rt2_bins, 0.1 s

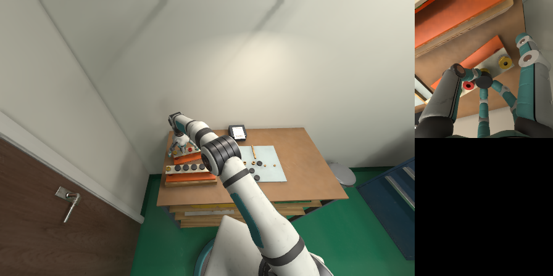R 478 586 961, 0 0 -100, 78 63 0, 30, tips 0 -22 145, 89 -29 145, 13 19 145, -14 19 146, -90 -29 145. Base. Camera 14 221 1738, 60 25 -76, 39 -92 0

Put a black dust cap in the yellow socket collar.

0 128 128 126 128 128 128 230 128 128 128 128 128 128 128 128 128 128 128 128 128 128 128 128 128 128
